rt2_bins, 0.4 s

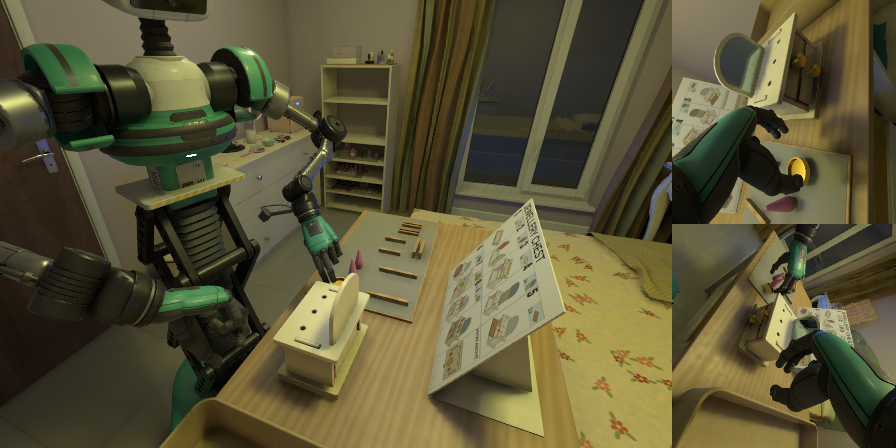R 488 -239 182, 39 12 -91, -11 99 8, 24, tips 15 27 125, 23 66 125, 6 66 125, -10 41 66, -21 39 59. L 394 106 86, 19 20 -96, -82 58 -4, 63, tips 15 -8 124, 24 -86 125, 7 -86 125, -10 -40 66, -22 -39 59. Base. Camera 840 -406 575, -55 69 -46, 78 62 -1

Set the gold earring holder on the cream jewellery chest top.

0 128 128 128 128 128 128 190 128 128 128 128 128 128 128 128 128 128 128 128 128 128 128 139 152 112 108 149 142 87 128 128 128 128 128 128 128 128 128 128 128 128 128 128 128 128 128 128
